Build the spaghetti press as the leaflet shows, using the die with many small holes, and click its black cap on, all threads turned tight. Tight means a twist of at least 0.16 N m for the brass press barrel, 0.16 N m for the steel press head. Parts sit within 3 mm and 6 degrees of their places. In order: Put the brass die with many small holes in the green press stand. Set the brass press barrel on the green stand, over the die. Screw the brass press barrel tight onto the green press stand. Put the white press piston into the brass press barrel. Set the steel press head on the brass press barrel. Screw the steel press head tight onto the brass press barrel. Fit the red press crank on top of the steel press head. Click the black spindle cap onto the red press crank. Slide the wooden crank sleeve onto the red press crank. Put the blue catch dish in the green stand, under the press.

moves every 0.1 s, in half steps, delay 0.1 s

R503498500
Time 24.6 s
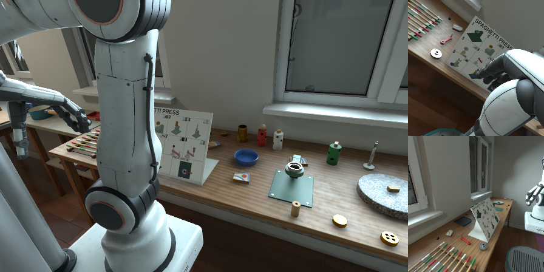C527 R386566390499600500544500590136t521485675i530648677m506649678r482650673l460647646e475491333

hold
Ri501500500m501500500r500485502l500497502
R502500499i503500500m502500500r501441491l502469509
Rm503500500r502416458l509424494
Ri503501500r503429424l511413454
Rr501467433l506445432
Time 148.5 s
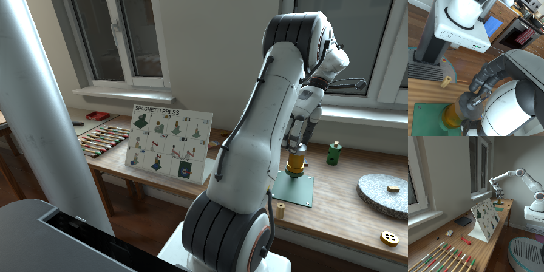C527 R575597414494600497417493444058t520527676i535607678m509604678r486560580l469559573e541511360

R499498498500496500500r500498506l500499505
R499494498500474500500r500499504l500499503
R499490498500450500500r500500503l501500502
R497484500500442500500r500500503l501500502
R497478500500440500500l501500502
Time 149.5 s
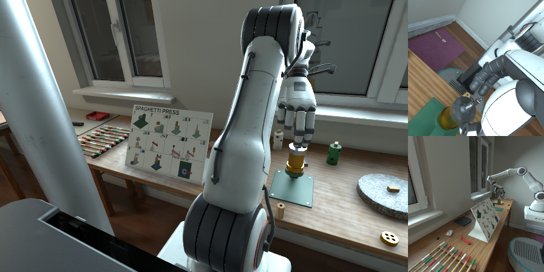C527 R575588414498600495480494402066t521522676i534610678m509610678r486558593l469556584e530507362

R499452498500438500500
R499448498500440500500
R499450498499446498500
R499468498499468498500
R499488498
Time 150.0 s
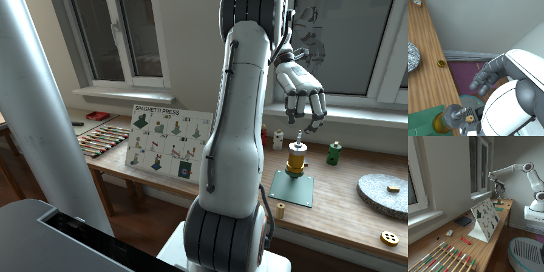C527 R575575414501600494536494407066t521522676i534610678m509610678r486557594l470555585e520499353

hold
R499500498500500500500
hold
Ri500501500
R500498497t500496501i499506501m500494497
Rt500485502i495519502m498471482
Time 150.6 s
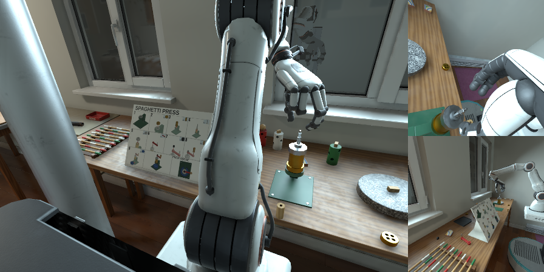C527 R575574414502600493541493409066t521522676i534610678m509610678r486557594l470555585e519498352

Rt501475502i494528501m498460460
Rt501472499i491525498m500461441
Rt500477497i492519496m501481450
Ri497511497m501494476
Ri498506498m501498491
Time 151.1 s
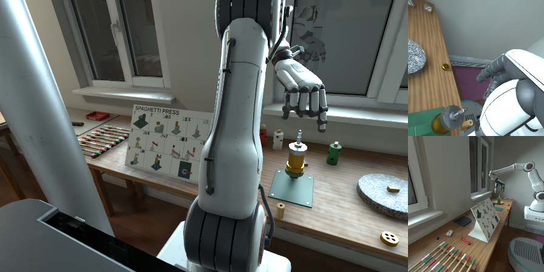C527 R575574414502600493540493409090t521491677i524643678m508562617r486557594l470555585e519498352

Rm501500495
hold
hold
Rm500500499
hold
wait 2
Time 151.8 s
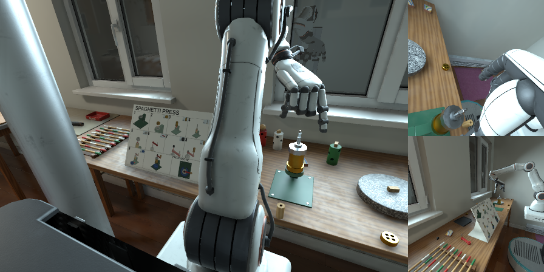C527 R575574414502600493540493409099t521485675i522649676m509562606r486557594l470555585e519498352

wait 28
B500503500
B501509500
B503517500
B504525500
B505532500
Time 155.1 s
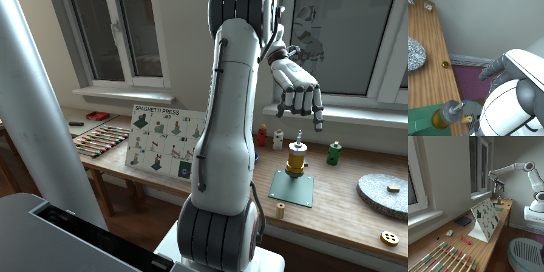C527 R571574417501600494540494409099t521485675i522649676m509562606r486557594l470555585e516498354

B506539500
B507545500
B508551500
B509556500
B509561500
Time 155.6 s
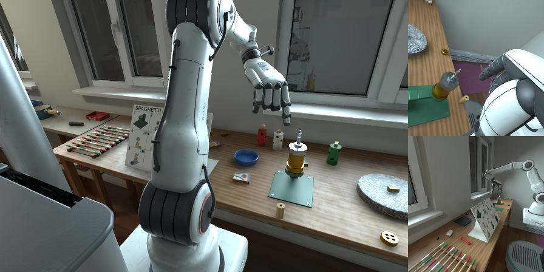C527 R551574431502600494540493409099t521485675i522649676m509562606r486557594l470555585e497498367

B509565500
B510567500
B511569500
B511569500
B510568500
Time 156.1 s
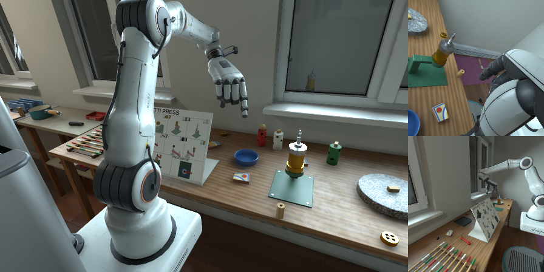C527 R520574453502600493540493409099t521485675i522649676m509562606r486557594l470555585e467498388

B510567500
B510566500
B510563500
B509559500
B508554500
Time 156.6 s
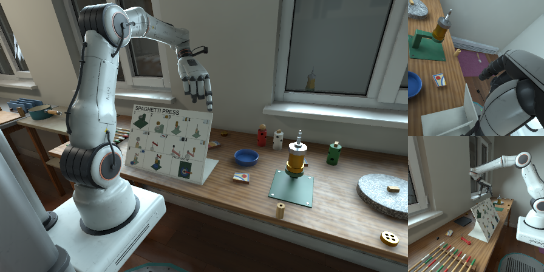C527 R490574474502600493540493409099t521485675i522649676m509562606r486557594l470555585e437498409

B507548500
B507543500
B506536500
B504529500
B503521500
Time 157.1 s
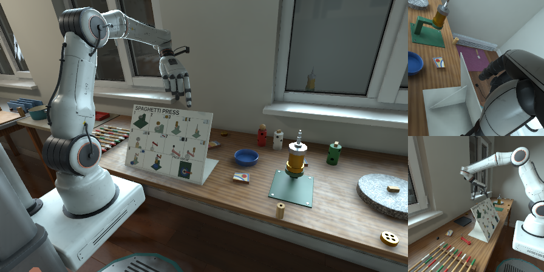C527 R470574488502600493540493409099t521485675i522649676m509562606r486557594l470555585e415498424

B502514500
hold
hold
hold
hold
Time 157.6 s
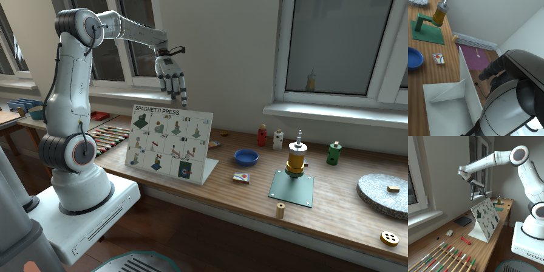C527 R466574490502600493540493409099t521485675i522649676m509562606r486557594l470555585e410498428

hold
hold
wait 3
R501478504500498500500t500509501i499487502
R496460512500494503500t500515501i499481502
R472462523496484508500t501515501i500483502
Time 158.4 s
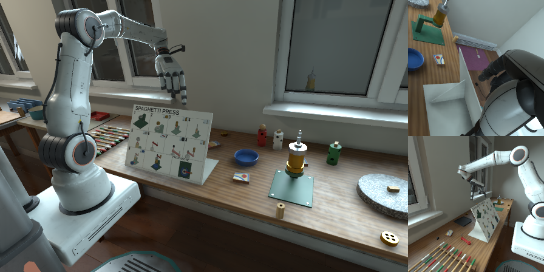C527 R466571491502600493542493409090t521490676i521641677m509562606r486557594l470555585e410498428

R446478531494476512500t500512500i500487500
R433504548492470516500t500512500i500488500
R432526563488464518500t500513500i500489500
R437534577488462518500t500512500i500488498
R436530580487464516500t500510500i500488491
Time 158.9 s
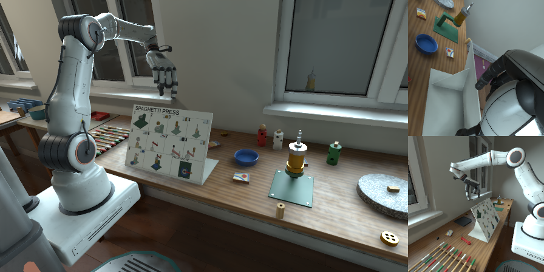C527 R450571504491598484565493424057t521512677i521619678m509562606r486557594l470555585e407501435

R435528571490470514500t500509495i501488484
R434528559493476510500t500509489i502489481
R426528548497486507500t500509485i502490488
R416530540t500504490i502490495
R408534526t501505489i500497499
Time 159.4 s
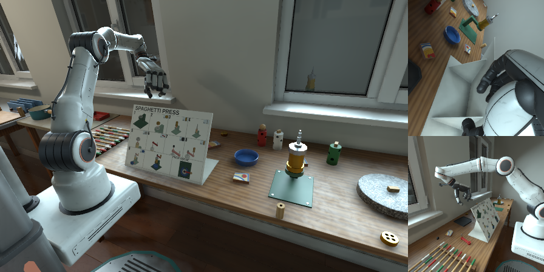C527 R431579521487595473580494441031t522528664i523598657m509562605r486557594l470555585e401513450

R406538516t502509492i500496499
R408544502501500502500t500505498
R413552488t500501503i501495498m500500498r500501498l500500499
R425564477t500500498i500499500m499500500r499500500l501500500
R439574470t501502497m500500501l500500501
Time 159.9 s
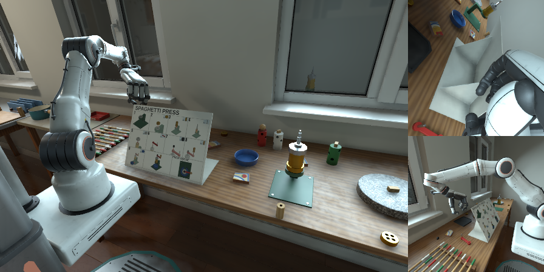C527 R406592523487595473581494441023t522533659i524592655m509562604r486557593l470555584e392516454

R454586469501500502500t501502496r500500501l500500501
R467590472t501504499
R479592473t501504499i501498499m500500499r500500499l501500499
R488586479t501507498i501494498m500500496r500500496l501501497
R495568486t500501500i500499500m499500500r500500499l501500500
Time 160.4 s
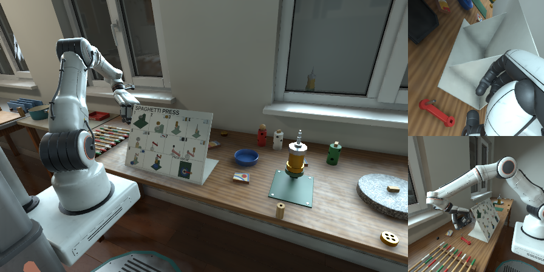C527 R395617516487595473581494441017t524539654i525592656m509562605r486557594l470555584e387517454

R497554490t500503500i500498500m500500499r500500499l500500499
R501536492t500499501i499503501m500500503r500500502l500500502
R501520494l500500501
R502508496
hold
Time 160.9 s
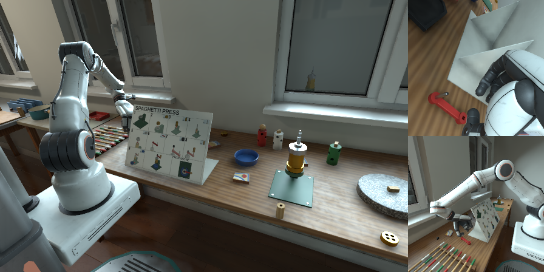C527 R395629514487595473581495441015t524540654i524592656m509562606r486557594l470556584e386520457

hold
hold
hold
R501512502
R503530505
R502548503500502500500
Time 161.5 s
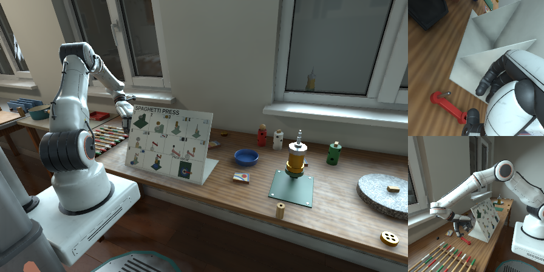C527 R395631515487595473581495441015t524540654i524593656m509562606r486557594l470555585e386521457

R503554500
R502550499
R502542499
R502532499
R500520497
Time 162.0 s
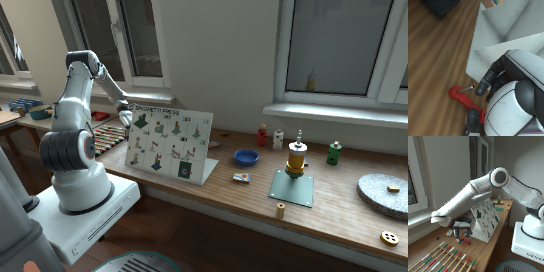C527 R395645516487595473580494440016t524540654i524593656m509562606r486557594l470555585e385528463

R500508497
hold
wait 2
R500500497
R500502497
R500504497
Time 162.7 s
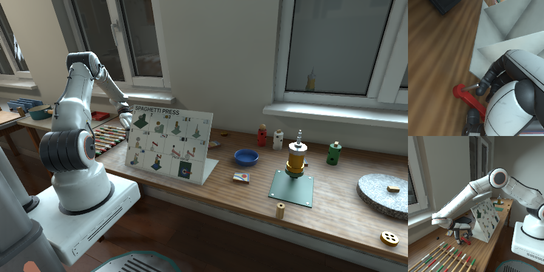C527 R395647516486595474580495440016t524540654i524593656m509562606r486557594l470555585e385529463

R502504499
R500498497
hold
hold
hold
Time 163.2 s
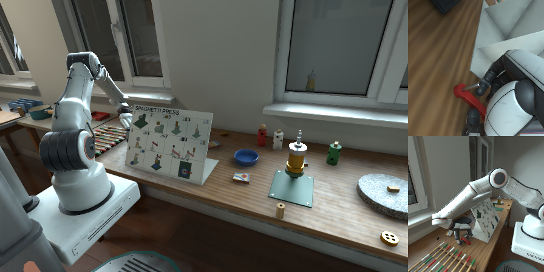C527 R395648516486596474580495440015t524541655i524593656m509562606r486557594l470555585e385529463

Rt500500501
hold
Rt500502501i500499501
Rt500505500i500496500
Ri500495500
Ri501495500
R502498499t500502500i500495500
Ri500495500
Rt500502500i500495500
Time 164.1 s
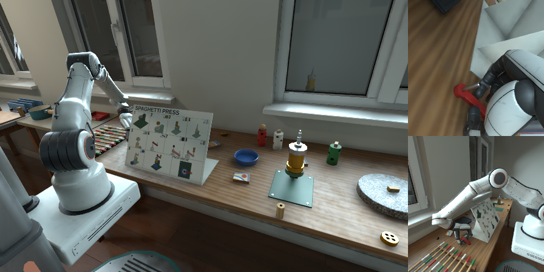C527 R395648516486595474580495440007t524546655i525586657m509562606r486557594l470555585e385529464

Rt500503500i501495500
Rt500504500i501495500
Rt500500499i500499499
Rt501503498i501496497m500500497r500500498l500500498
R500500497t501507496i501493495m500499495r500500496l501500496
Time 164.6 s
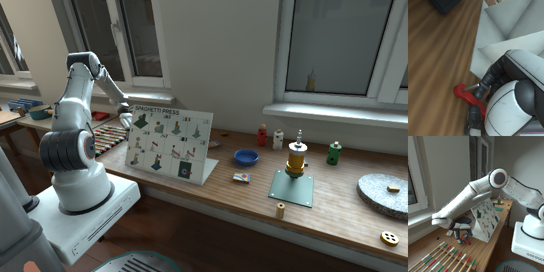C527 R395648516487595474580495440003t524547655i526582657m509562606r486557594l470555585e385529464

Rt501506498i501494497r500500496l501501496
Rt500504499i500496499m500500495r500500496l501501496
Rt500503499m500500495r500500496l501501496
Rr500500496
Rm500500496r500501496l500501497
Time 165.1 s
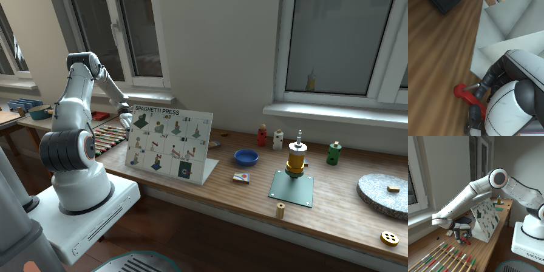C527 R395648516486595473580495440002t524548654i526581656m509561598r486557587l470557578e385529464

Rm500500496r500501496l500501497
R502480499
R501458502m500501496r499501497l500501497
R501430509r499501497
R499408516r499502498l500501498
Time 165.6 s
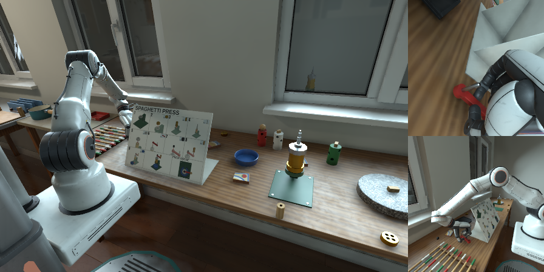C527 R395642516486595474580495440002t524548654i526581657m509562592r486558582l469558574e386527462

R502392520t501505498i501495498m500502498l500501499
R507382520t501506498i501494497r500502499
R520380515t501507497i501493496r500502499
R537384511499498498500t501508497i501493496
R560394501t501509496i502492496
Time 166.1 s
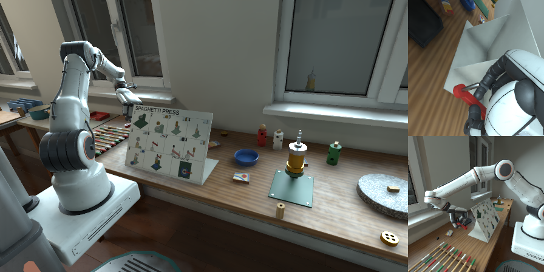C527 R398612521487596474580495440003t524548654i526581656m509564589r486561580l469560573e387519457

R581408489
R598428479498498501500t501510496i502491496
R608448469
R615464465
R615472462
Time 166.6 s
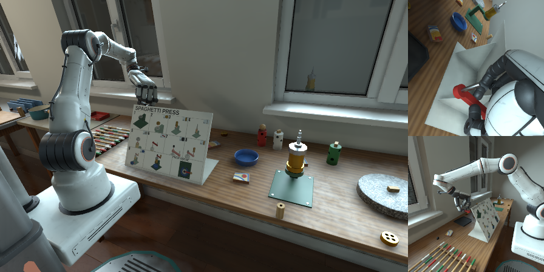C527 R423591517486596474581496442002t524549654i526581656m509564589r486561580l469560572e396511449

R617476461
R620476461499498498500
R620476461
R619476460500498497500
R617478458
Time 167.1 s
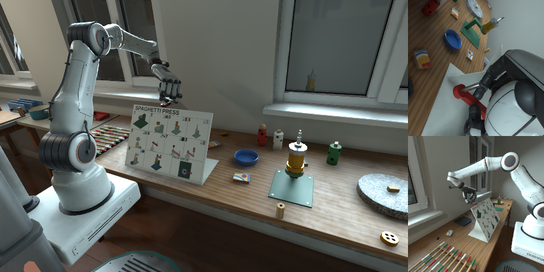C527 R455585507486595473582496442002t524549654i526581656m509564589r486561580l469560572e408506442

R616478457500498497500
R616480449
R613482444500498497500
R608484438
R605486433500498497500
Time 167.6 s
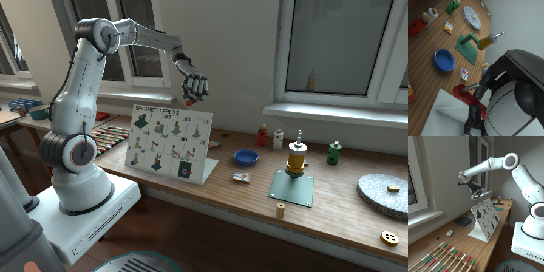C527 R486580494486595473582496444002t524549654i526581656m509564589r486561580l469560572e418504435

R601488428
R598492423
R593494417499498496500
R589494412
R588494410500498497500
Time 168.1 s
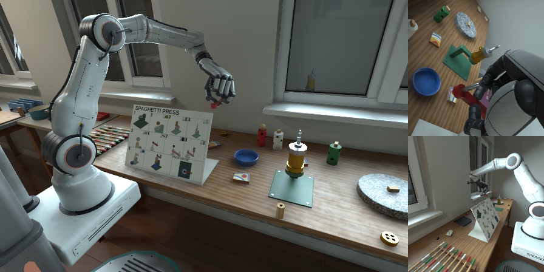C527 R513578473487595473583495445002t524549654i526581656m509564589r486561580l469560572e425502427

R588498410
R587498411500498497500
R585498410
R585496410
R588496410499498498500
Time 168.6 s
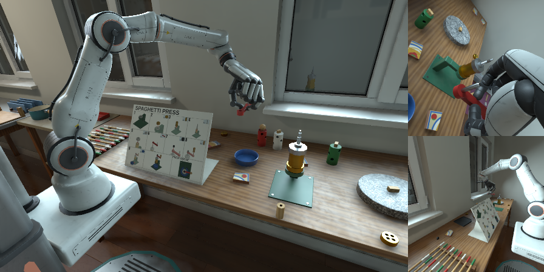C527 R537578449487596473584496446002t524549654i526581656m509564589r486561580l469560572e433502419

R585498410
R585498410
R584498411499498496500
R582498412
R572498419
